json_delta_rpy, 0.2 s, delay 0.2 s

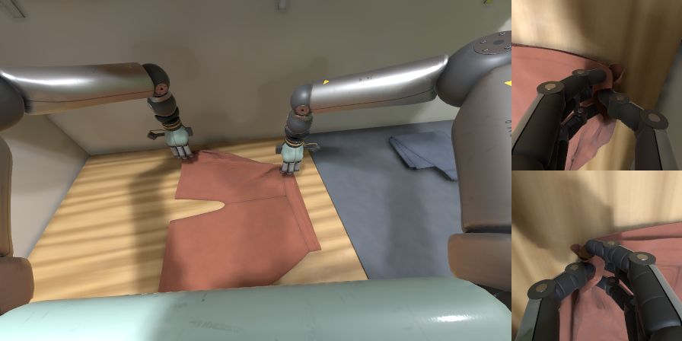R 554 -151 33, 2 1 -100, -100 -6 -2, 3, tips 0 -11 144, 23 -3 143, 0 10 147, -23 -1 146. L 629 254 61, 4 1 -100, 100 8 4, 3, tips 0 11 143, 23 1 144, 0 -10 148, -23 0 146. Base. Head -3 52. Camera 131 -3 575, 61 -3 -79, -5 -100 0

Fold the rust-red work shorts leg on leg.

{"right": {"position": {"x": -2.2, "y": 0.6, "z": 8.0}, "rotation": {"roll": -0.1, "pitch": -1.0, "yaw": 0.1}, "grip": 0.00}, "left": {"position": {"x": -8.6, "y": -1.1, "z": 21.3}, "rotation": {"roll": 0.5, "pitch": -1.9, "yaw": -0.1}, "grip": 0.00}}
